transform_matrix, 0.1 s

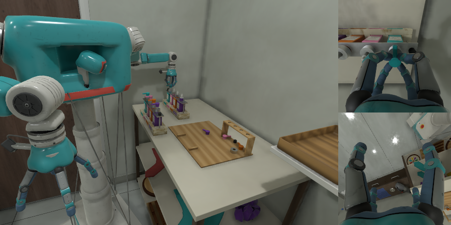R 485 -201 215, 0 0 -100, 0 100 0, 126, tips 0 -73 123, 72 0 123, 0 72 123, -72 0 123. L -168 705 175, 0 -1 -100, -90 -43 0, 17, tips 0 16 121, 15 0 121, 0 -15 121, -16 0 122. Base. Camera 867 -232 542, -68 62 -40, 66 75 4
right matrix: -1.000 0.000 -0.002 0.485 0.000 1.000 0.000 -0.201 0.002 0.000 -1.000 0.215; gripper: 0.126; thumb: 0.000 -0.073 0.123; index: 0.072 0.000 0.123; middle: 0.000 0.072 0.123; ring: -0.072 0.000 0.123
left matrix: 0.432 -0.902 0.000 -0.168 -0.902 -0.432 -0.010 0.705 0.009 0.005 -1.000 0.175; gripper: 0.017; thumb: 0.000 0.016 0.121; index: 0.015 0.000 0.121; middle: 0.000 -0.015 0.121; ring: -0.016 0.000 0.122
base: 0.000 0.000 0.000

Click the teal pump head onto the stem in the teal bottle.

right matrix: -1.000 0.000 -0.001 0.485 0.000 1.000 0.000 -0.202 0.001 0.000 -1.000 0.215
left matrix: 0.432 -0.902 0.000 -0.168 -0.902 -0.432 -0.011 0.705 0.010 0.005 -1.000 0.175; thumb: 0.000 0.018 0.122; index: 0.016 0.000 0.122; middle: 0.000 -0.016 0.122; ring: -0.018 0.000 0.122
